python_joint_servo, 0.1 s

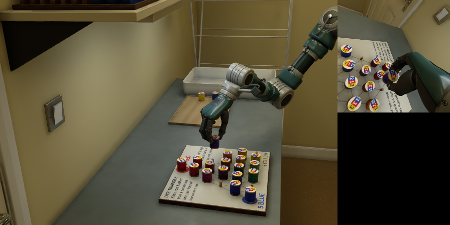R joints 32 20 -6 90 11 -82 17, 649 -270 135, 4 -2 -100, 97 -22 5, 25, tips 15 27 124, 24 67 126, 6 67 125, -10 43 56, -22 42 51. Torso joints 791. Base. Camera 1589 512 708, -64 -68 -37, -72 69 -4
arm.servo_j([0.564, 0.355, -0.108, 1.575, 0.193, -1.437, 0.292])
arm.gripper.move(0.025)
arm.move_thumb(0.015, 0.027, 0.124)
arm.move_index(0.024, 0.067, 0.126)
arm.move_middle(0.006, 0.067, 0.125)
arm.move_ring(-0.010, 0.043, 0.056)
arm.move_little(-0.022, 0.042, 0.051)
torso.move(0.791)
base.move(0.000, 0.000, 0.000)

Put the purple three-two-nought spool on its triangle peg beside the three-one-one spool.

arm.servo_j([0.667, 0.280, -0.181, 1.430, 0.176, -1.375, 0.269])
arm.gripper.move(0.010)
arm.move_thumb(0.016, 0.040, 0.120)
arm.move_index(0.023, 0.060, 0.124)
arm.move_middle(0.006, 0.063, 0.123)
arm.move_ring(-0.011, 0.042, 0.056)
arm.move_little(-0.021, 0.041, 0.051)
